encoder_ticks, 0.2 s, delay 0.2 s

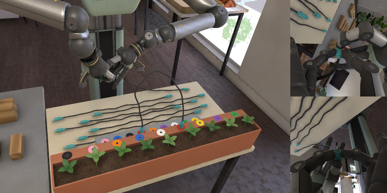R joints 95 42 -104 107 -72 29 -74, 417 -132 163, -37 31 -88, -64 -77 1, 6, tips 0 -14 128, 23 78 145, 0 10 130, -23 82 144. L joints 58 41 -92 126 -11 -22 -102, 410 -116 179, 26 -87 -42, 38 -31 87, 8, tips 0 14 145, 23 -90 140, 0 -11 146, -23 -89 140. Torso joints 746. Base. Camera 1162 -278 711, -70 32 -64, 36 93 7
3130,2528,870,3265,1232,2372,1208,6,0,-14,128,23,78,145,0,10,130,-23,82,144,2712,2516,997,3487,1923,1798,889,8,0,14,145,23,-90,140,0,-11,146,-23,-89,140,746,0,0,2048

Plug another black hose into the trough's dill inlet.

3129,2528,870,3265,1232,2372,1207,0,0,3,116,23,79,145,0,-16,110,-23,82,144,2712,2516,997,3487,1923,1798,889,19,0,19,145,23,-101,130,0,-17,147,-23,-102,130,746,0,0,2048
